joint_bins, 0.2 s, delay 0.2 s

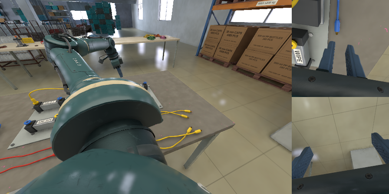R joints 114 93 -71 109 -82 112 -162, 335 -471 266, 34 0 -94, -1 100 0, 110. L joints 58 119 -77 65 121 -78 -62, 142 754 96, 20 -3 -98, 12 99 0, 21. Torso joints 258. Base. Head 68 39. Camera 62 79 417, 29 72 -63, 93 -38 0

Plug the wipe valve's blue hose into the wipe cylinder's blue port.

128 128 128 128 128 128 128 255 128 128 126 128 129 130 127 49 128 128 128 128 128 128
